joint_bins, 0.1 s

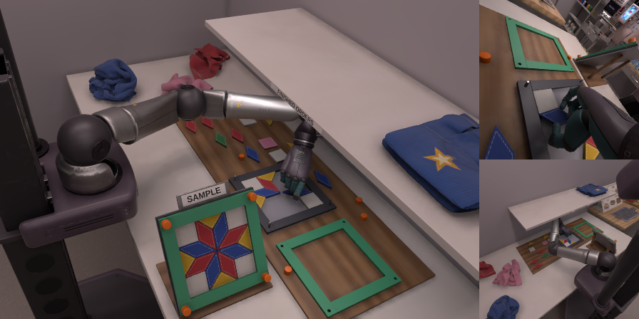R joints -27 101 -100 64 66 99 96, 584 -134 17, 0 -2 -100, -71 -70 1, 18, tips 17 24 107, 17 68 108, 6 45 64, -10 42 57, -22 41 52. Torso joints 644. Base. Camera -6 -810 851, 38 67 -64, 89 -45 7

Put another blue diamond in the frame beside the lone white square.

128 128 128 129 128 128 128 48 128 126 128 128 130 128 128 128 128 128 128 128 128 128 128 128 128 128 128
